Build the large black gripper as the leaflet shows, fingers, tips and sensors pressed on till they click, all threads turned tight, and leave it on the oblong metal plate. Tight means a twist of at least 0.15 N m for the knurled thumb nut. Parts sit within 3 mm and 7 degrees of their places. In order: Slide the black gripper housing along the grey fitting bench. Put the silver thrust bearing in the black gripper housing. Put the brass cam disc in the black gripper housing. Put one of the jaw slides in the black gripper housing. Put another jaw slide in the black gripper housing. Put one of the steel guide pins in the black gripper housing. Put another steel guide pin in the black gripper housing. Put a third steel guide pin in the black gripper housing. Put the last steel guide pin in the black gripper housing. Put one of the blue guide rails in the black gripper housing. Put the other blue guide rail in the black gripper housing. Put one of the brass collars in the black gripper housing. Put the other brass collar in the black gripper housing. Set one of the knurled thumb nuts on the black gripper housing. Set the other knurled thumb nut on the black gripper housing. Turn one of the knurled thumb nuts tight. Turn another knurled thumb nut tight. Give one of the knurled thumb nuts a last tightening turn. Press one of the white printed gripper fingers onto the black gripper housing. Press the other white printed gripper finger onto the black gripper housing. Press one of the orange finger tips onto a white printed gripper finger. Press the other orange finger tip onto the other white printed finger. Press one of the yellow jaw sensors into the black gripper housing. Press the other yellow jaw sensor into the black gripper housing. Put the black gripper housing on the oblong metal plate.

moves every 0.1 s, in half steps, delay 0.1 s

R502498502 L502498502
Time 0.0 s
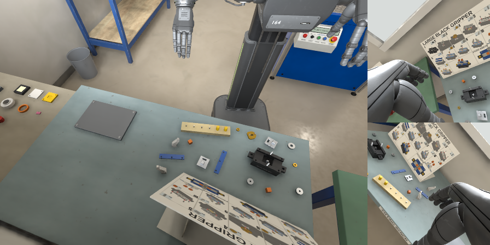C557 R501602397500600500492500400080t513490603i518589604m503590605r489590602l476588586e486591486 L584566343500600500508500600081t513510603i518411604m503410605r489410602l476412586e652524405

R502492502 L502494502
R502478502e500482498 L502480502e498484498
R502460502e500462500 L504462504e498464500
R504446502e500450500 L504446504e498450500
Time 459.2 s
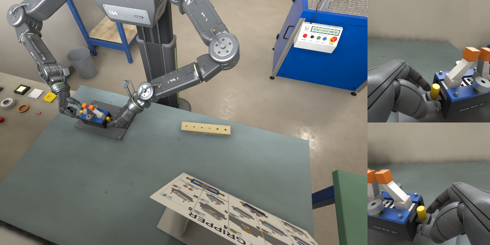C557 R395655363573565479473500404006t513526604i513553605m505538553r492535547l482535543e328608455 L425655354426564521528500596007t513473605i513446605m506462552r491464547l482465543e531598383

R506500520 L505500518
R513502535 L515502535
R520504547 L522504546
R520506549 L522506548
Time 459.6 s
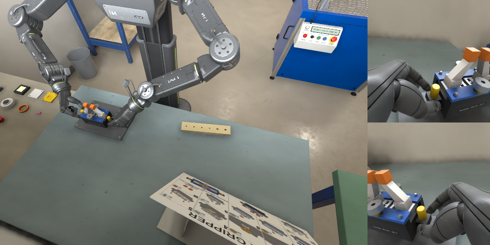C557 R396655366573564479472500404006t513526604i513553605m505538553r492535547l482535543e328610458 L426656357426564521528500596006t513473605i513446605m506462552r491464547l482465543e534599385

R515516535 L515516535
R508526519 L508526519
R503528508 L504528506
R500524504 L502526502
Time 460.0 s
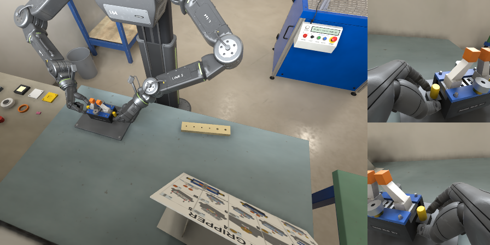C557 R398659371573565479472500404006t512526604i513553605m505538553r492535547l482535543e329613461 L428659363426564521527500596007t513473605i513446605m506462552r491464547l482465543e535603388

R500518504 L502518502
R500512504 L502512504
R500506504 L502506504
R500504504 L502504502
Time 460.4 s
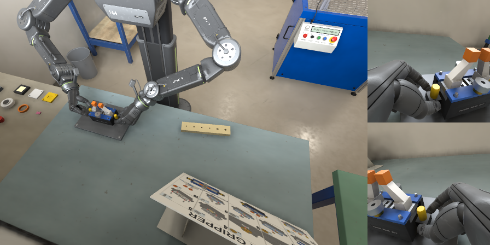C557 R398662371573564479472500404006t512526604i513553605m505538553r492535547l482535543e330615462 L428662363426564521528500596007t513473605i513446605m506462552r491464547l482465543e535605388

hold
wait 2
R500500502t501511497i502488497 L500502502t502489497i501511497
Rt499500500i500499500 Lt499500500i499500500
Rt500499500i500501500 Lt500501500i500499500
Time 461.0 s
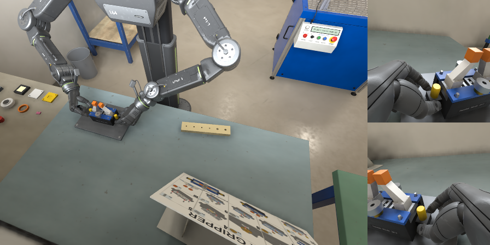C557 R398663371573564479473500404008t513526604i513554606m505538553r492535547l482535543e330615462 L429663363426564521528500596008t514474605i513446605m506462552r491464547l482465543e535606388

Rt500499500i500501500 Lt500501500i500498500
R502500502t500498500i500502500 Lt500502500i501498500
Rt500498500i500502500 Lt500502500i500498500
Rt500491500i500508500m500499503r500500502l500500501 Lt500510499i500492500m500501504r500502502l500500501
Rt500492500i500506499m500500505r500499503l501498503 Lt499508499i499494500m500501505r500501503l501502503
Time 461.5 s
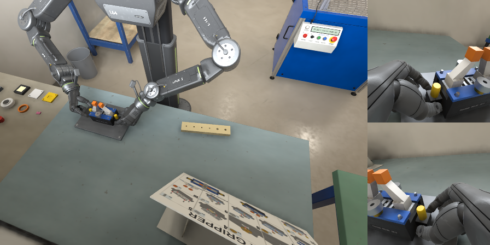C557 R398663371573564479473500404012t512523604i513557606m505538553r492535547l482535543e331615462 L428663363426564521527500596012t514477605i513443605m506462552r491464547l482465543e535606388

Rt500494500m500500505r500497504l500498504 Lm500500505r500502506l500502504
Rt500498500m500500505r500499505l500499502 Lt499502500m500500505l500501502
Rm500499504l500500501 Lm500500504r500500502l500500501
Rm500499504r500501503l500500501 Lm500501504r500500502l500500501
